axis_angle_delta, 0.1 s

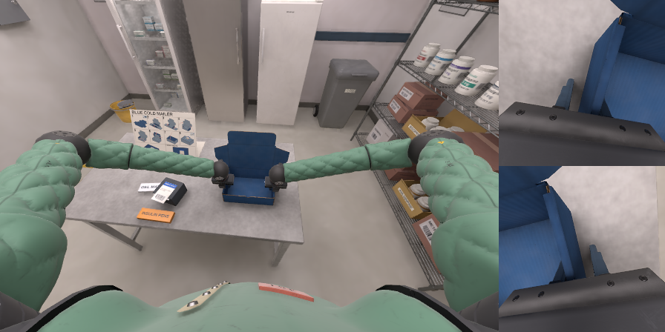R 659 -140 20, 28 -4 -96, -9 -100 2, 30. L 680 136 20, 27 -1 -96, -8 -100 -1, 31. Base. Head 0 49. Camera 133 0 813, 66 0 -75, 0 -100 0

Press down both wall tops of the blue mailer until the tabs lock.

right position: 0.5 -0.1 0.0; rotation: -0.02 -1.00 0.00 1.4; gripper: 3.6
left position: 0.8 -0.3 0.0; rotation: -0.01 -1.00 0.00 2.4; gripper: 3.5
base: 0.0 0.0 0.0
head: 0.2 0.0
